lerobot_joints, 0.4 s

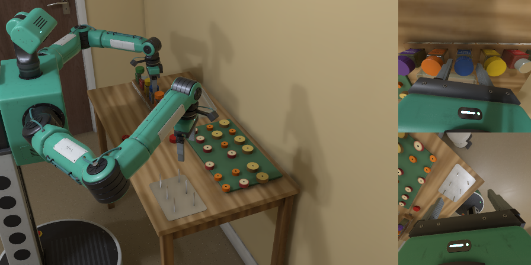R joints 115 69 -94 108 -75 106 -106, 502 -401 285, 0 0 -100, -56 -83 0, 110. L joints 85 62 -84 104 88 -92 -142, 566 358 108, -1 0 -100, 7 100 0, 59. Torso joints 561. Base. Camera 151 -1577 1154, 26 79 -55, 95 -31 1
{"right_j1.pos": 115.3, "right_j2.pos": 69.3, "right_j3.pos": -94.0, "right_j4.pos": 107.9, "right_j5.pos": -75.0, "right_j6.pos": 105.7, "right_j7.pos": -105.8, "right_grip.pos": 100, "left_j1.pos": 85.2, "left_j2.pos": 61.6, "left_j3.pos": -84.2, "left_j4.pos": 104.1, "left_j5.pos": 88.3, "left_j6.pos": -92.1, "left_j7.pos": -141.5, "left_grip.pos": 53, "t1.pos": 561.5, "forward.pos": 0.0, "left.pos": 0.0, "turn_left.pos": 0.0}

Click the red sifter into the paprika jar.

{"right_j1.pos": 115.3, "right_j2.pos": 69.3, "right_j3.pos": -94.0, "right_j4.pos": 107.9, "right_j5.pos": -75.0, "right_j6.pos": 105.7, "right_j7.pos": -105.8, "right_grip.pos": 100, "left_j1.pos": 86.0, "left_j2.pos": 61.6, "left_j3.pos": -83.6, "left_j4.pos": 104.2, "left_j5.pos": 89.1, "left_j6.pos": -93.3, "left_j7.pos": -141.8, "left_grip.pos": 53, "t1.pos": 561.5, "forward.pos": 0.0, "left.pos": -0.2, "turn_left.pos": 0.0}
